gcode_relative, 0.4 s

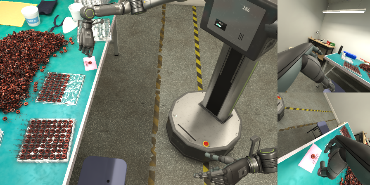R 631 -612 848, 18 -25 -95, 41 90 -16, 19, tips 20 30 128, 21 81 129, 7 52 88, -12 48 79, -25 46 71. L 680 360 970, 41 -79 -46, -90 -27 -34, 83, tips 18 13 147, 18 -124 147, 7 -52 89, -11 -48 79, -25 -47 71. Camera 1138 494 1875, -42 -49 -77, -78 63 2

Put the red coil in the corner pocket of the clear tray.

T1 G91 G1 X4.2 Y-1.3 Z-28.5 A8.1 B4.2 C0.2 S19.5
T2 G91 G1 X0.0 Y0.0 Z0.0 A0.0 B0.0 C0.0 S83.3
